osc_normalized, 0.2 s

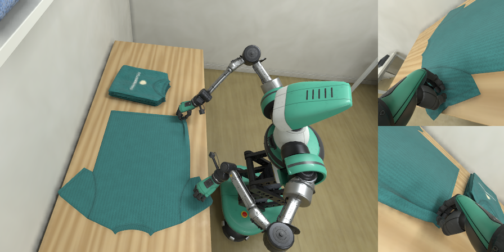R 578 -255 15, -1 0 -100, 100 1 -1, 0, tips 18 46 119, 22 60 125, 4 59 124, -12 57 122, -27 59 109. L 483 215 16, 1 0 -100, -86 -50 0, 7, tips 15 -39 123, 21 -60 125, 4 -62 125, -13 -60 122, -28 -62 109. Base. Camera 662 675 1134, -8 -61 -79, -99 -1 11

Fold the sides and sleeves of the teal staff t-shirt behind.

[0.012, 0.003, -0.001, 0.000, 0.000, 0.000, 1.00, 0.005, 0.036, -0.026, -0.004, -0.024, -0.013, 0.002, -0.010, -0.004, 0.000, -0.006, 0.000, 0.000, -0.008, 0.000, 0.010, 0.005, 0.000, 0.000, 0.000, 0.000, 1.00, 0.022, -0.141, -0.095, -0.006, 0.085, -0.036, 0.000, 0.047, -0.017, -0.001, 0.006, 0.000, 0.000, 0.000, 0.000, 0.000, 0.000, 0.000]
